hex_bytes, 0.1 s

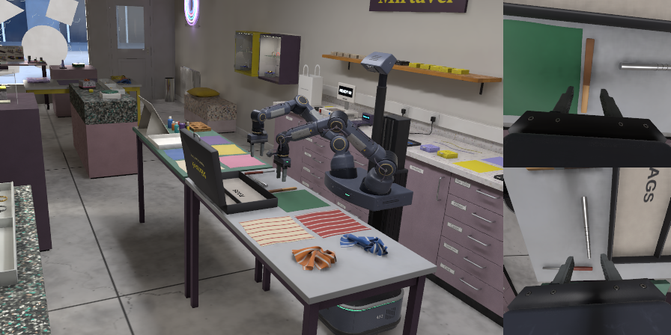R 59 763 2675, 0 100 0, -88 0 -48, 50. L 194 845 2512, 0 100 0, -43 0 90, 50. Base. Camera 1774, 1 30 95, 100 -4 0

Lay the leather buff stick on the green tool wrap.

8008008008008008008B17FB7FC888800800800B51800800800
